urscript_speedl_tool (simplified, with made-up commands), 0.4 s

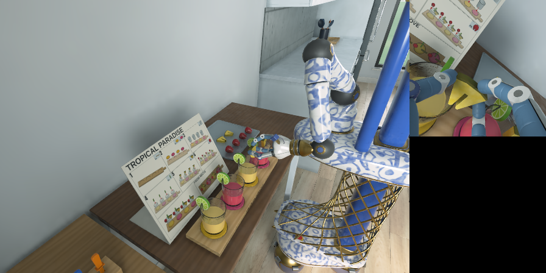R 183 532 784, -81 29 52, 50 -15 86, 32, tips 0 -37 146, 7 4 146, -22 15 147. Base. Camera 691, -2 52 85, 100 4 0

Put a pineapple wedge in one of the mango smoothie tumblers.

speedl(in_tool([-0.050, -0.010, 0.015, 0.00, 0.00, 0.00]), a=5)
rq_move(224)
set_thumb([0.000, 0.000, 0.000])
set_index([0.000, 0.000, 0.000])
set_middle([0.000, 0.000, 0.000])
set_base([0.000, 0.000, 0.000])
